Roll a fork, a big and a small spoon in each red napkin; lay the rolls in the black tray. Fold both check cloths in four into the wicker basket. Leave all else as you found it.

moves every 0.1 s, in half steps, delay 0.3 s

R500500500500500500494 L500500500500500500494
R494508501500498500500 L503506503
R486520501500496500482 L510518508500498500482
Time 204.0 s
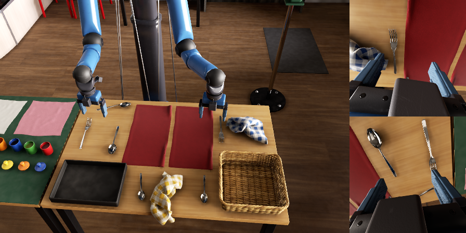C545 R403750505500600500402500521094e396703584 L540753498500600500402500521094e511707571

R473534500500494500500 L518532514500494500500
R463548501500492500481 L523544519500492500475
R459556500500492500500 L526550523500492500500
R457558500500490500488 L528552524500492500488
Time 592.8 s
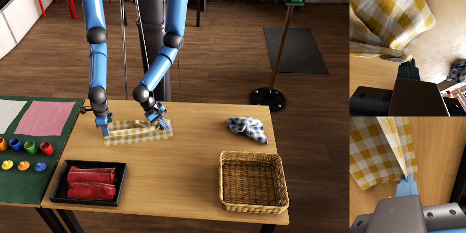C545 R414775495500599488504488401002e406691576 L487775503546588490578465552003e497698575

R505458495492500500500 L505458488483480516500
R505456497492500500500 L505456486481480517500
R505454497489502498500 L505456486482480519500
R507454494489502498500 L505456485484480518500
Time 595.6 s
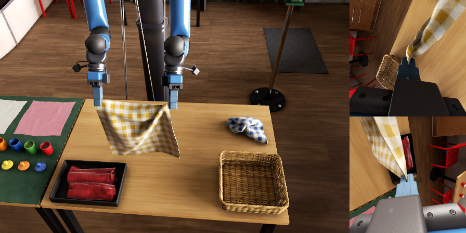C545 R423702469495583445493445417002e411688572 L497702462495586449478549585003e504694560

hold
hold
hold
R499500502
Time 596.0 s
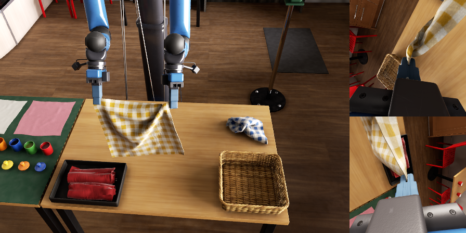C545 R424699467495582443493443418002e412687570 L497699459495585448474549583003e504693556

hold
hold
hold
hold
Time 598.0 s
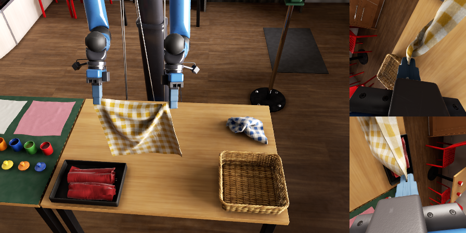C545 R424699467495582443493443418002e412687570 L497699459495585448474549583003e504693556

hold
hold
hold
hold
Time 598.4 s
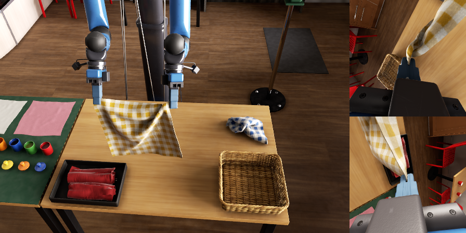C545 R424699467495582443493443418002e412687570 L497699459495585448474549583003e504693556

hold
hold
hold
hold
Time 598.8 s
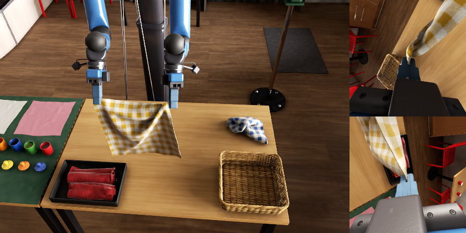C545 R424699467495582443493443418002e412687570 L497699459495585448474549583003e504693556

hold
hold
hold
hold
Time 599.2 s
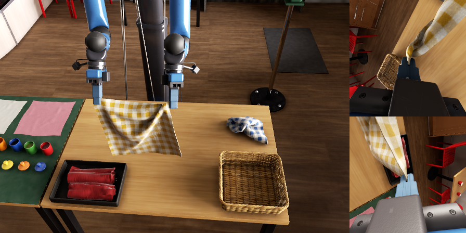C545 R424699467495582443493443418002e412687570 L497699459495585448474549583003e504693556

hold
hold
hold
hold
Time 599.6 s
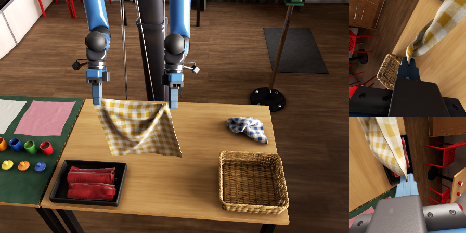C545 R424699467495582443493443418002e412687570 L497699459495585448474549583003e504693556

R501506506 L501510506500498502500
R501516514 L502522510503494503500
R501524522 L504532516503492503500
R503528528 L503538522503492505500
R502532534 L504542526505492505500
R503536536 L505542530505492505500
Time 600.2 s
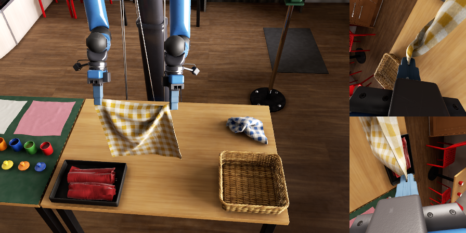C545 R424702470495582443493443418002e411689573 L498704461495586449471547583003e505694559

R503538538 L506542532505494503500
R504540540 L504544534505494503500
R504540544502500500500 L505544540503494503500
R503542549 L504542544503494503500
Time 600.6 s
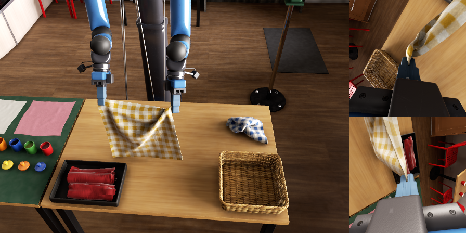C545 R425709476495582443493443418002e410692580 L499712467495588452465543583003e505696565

R502544553 L504544550505494503500
R503546555502500500500 L504544552505494503500
R503546557 L505542556
R503546557502500500500 L506542558502496501500
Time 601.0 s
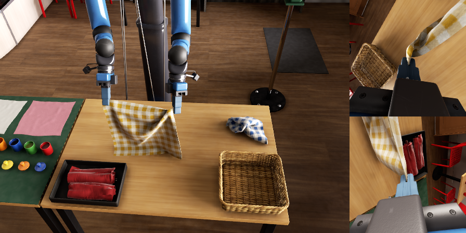C545 R426719487495583444493444418002e409696590 L500722475495589454460540583003e506699575

R504548559 L504544559502494501500
R504550559502498500500 L504544559504494501500
R504550559 L504544559505496503500
R503548557502500500500 L506544558505496503500
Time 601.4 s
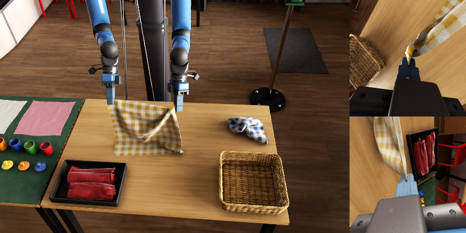C545 R427731501495584445492445417002e405700607 L501733490496590457456537582003e507700593

R503550555 L505546556504496501500
R505550554504500499500 L503546555504494501500
R504550552 L504548552507494502500
R503550549 L504548550507494502500
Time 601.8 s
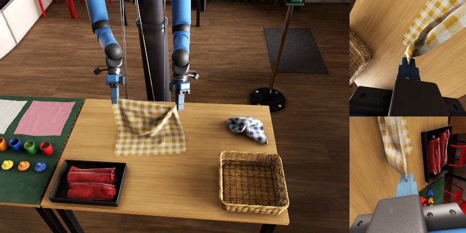C545 R428742514496584446493446416002e400700619 L503743503496591460453534582003e507699606

R501554547502500501500 L503550549507494502500
R503554547 L505552548509492502500
R503554547502500500500 L505552548509492502500
R503554547 L503550547508494500500
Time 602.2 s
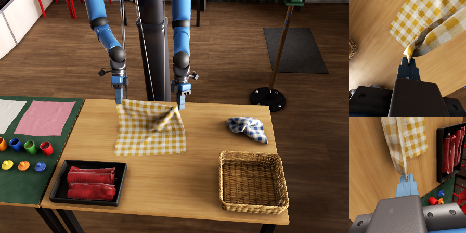C545 R429754525495585448493448415002e396700627 L504754514496593464449529581003e507698615

R503554545502500500500 L503548547508494500500
R503550545504500499500 L505548546509494502500
R503546545506500499500 L505546546511494502500
R502542543506500499500 L504540544511494502500
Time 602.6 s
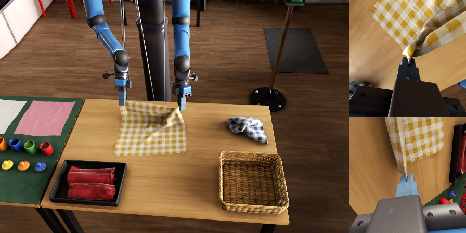C545 R430764534495586449493449414002e393699631 L505764523497595469445524580003e507696620

R502540543506500501500 L503536545510496500500
R502536541506500501500 L503534545510496500500
R504534540508500498500 L504532542510498500500
R504532540510500498500 L504530542510498500500
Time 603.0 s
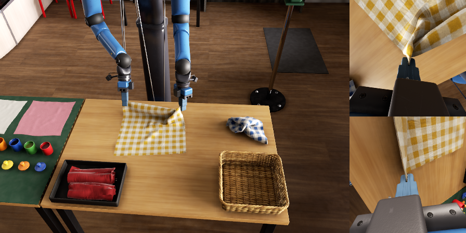C545 R431775544496588452492452413002e390698633 L506774534497597476441518579003e506695624

R502526534508500500500 L503524536510498500500
R501520529506500501500 L503520530508498500500
R501514522506500499500 L502514524506500501500
R502510516504500499500 L502510516504500499500
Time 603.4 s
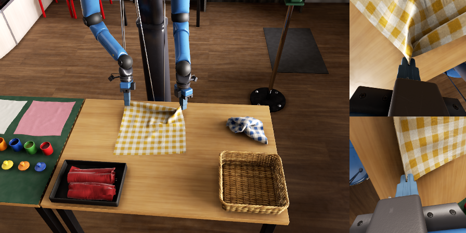C545 R432782553496591458492457410002e387698634 L507781543498599484440512579003e506694626

R500506508 L502504508
hold
hold
hold
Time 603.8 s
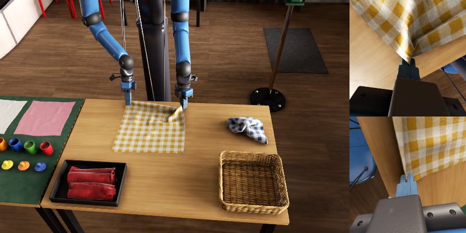C545 R432785557497592460492460409002e386697634 L508784547499599488440509579003e505693628

R500492498500500500522 L500498500500500500526
R500488500 L500496500
hold
R500496500502500500523 L500496500500500500527
R500486502 L500488502502500500500
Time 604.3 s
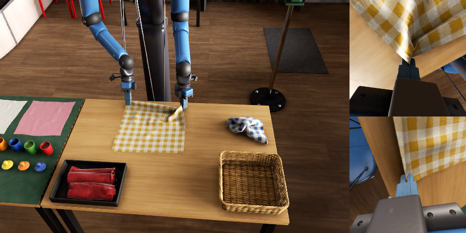C545 R432784557497592460492460409002e385697634 L508784547499599488440509579003e505693628

R502472501504500501507 L500478502502502500500
R502460501510500500500 L502464500502506500500
R501452496514500499503 L501456496504510499505
R499460480516500500500 L500460482506518499500
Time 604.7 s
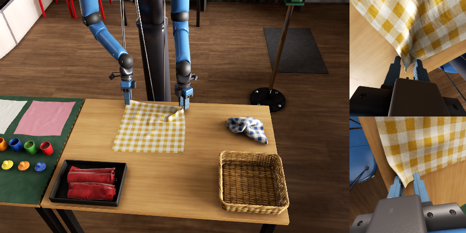C545 R432782557497592462492462408029e385697635 L508782548499599488440509579030e505693629

R500472459516500500504 L498468467506524499500
R500484447516500498500 L496480460506526499500
R499492443514500499500 L495490454508528498503
R497494443515500501500 L495494454508528498500
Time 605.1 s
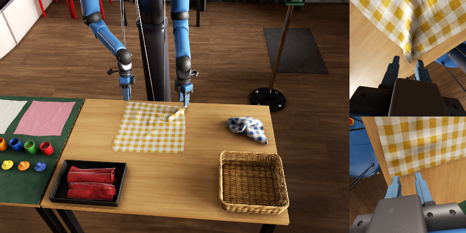C545 R432773556497595470492470405031e388697635 L508774546499600491447507584035e505693628

R497496445515500501504 L495496454506528499500
R497498445514500499500 L495498454506530499500
R497502445512498499500 L495500452504530499500
R497506445512496499500 L495504452502528500500
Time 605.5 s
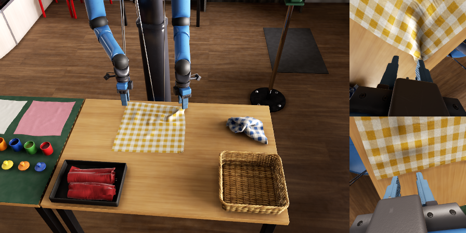C545 R432771543498598482492482402035e397700625 L507771537499600496466503594038e506697617

R497506445513496501500 L497508451502528500500
R497506451508498500500 L496508456500524500500
R497506462506498501500 L495508464500520500500
R497504472506498501500 L498504476500514500500
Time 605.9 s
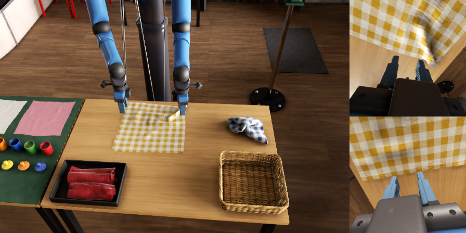C545 R431772531500600492493492401039e404700610 L505771526500600500488500599038e507700605

R500500482 L498502484500510500500
R500500492
R500500498500500500500
hold
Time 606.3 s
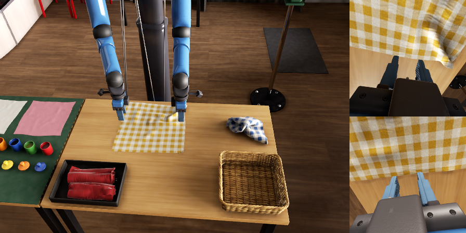C545 R430773522500600499495499400039e407698598 L504773518500600500504500600038e507700596

hold
hold
R500510500e500510500 L500510498e500510502
R500528500e500526500 L500526500e500526502
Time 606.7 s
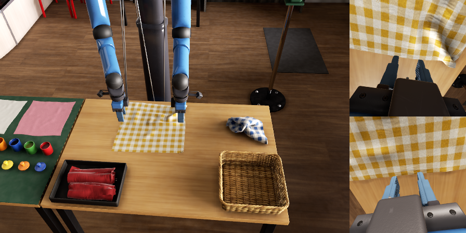C545 R430773521500600499495499400039e407698596 L504773517500600501506499600038e507700595

R500540500e500538500 L500540500e500538502
R500544500e500542500 L500546500e500542500
R500544500e500542500 L500544500e500542500
R500534500e500542502 L500534500e500540502
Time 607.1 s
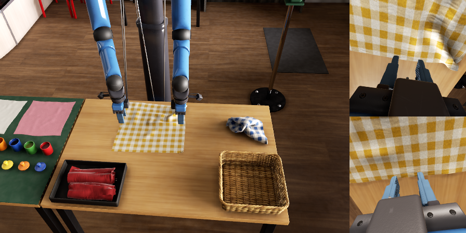C545 R430779521500600499495499400039e407703596 L504779517500600500506500600038e507705595

R500516500e500526502 L500516500e501526504
hold
hold
hold
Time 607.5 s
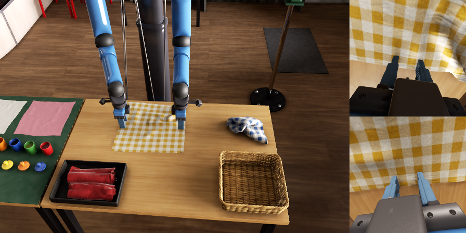C545 R430786521500600499495499400039e407710596 L504786517500600501506500600038e507712595

hold
hold
R499502502 L502502500
R498504507 L502504500
R499506506 L500504500
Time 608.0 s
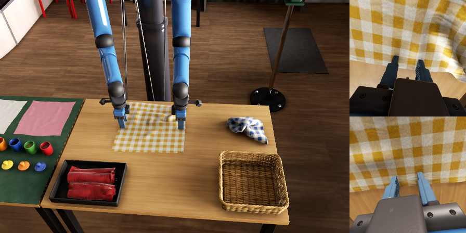C545 R430786521500600499495499400039e407711596 L504786517500600500506500600038e507713595

R500504502500500500493 L500504502498500500495
L500504502
L500506500
L500506500
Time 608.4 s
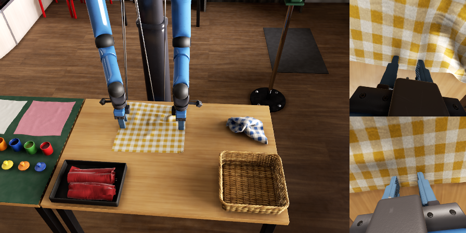C545 R429787522500600499495499400039e407711597 L504787517500600500506500600038e507713595

L500506500
hold
hold
hold
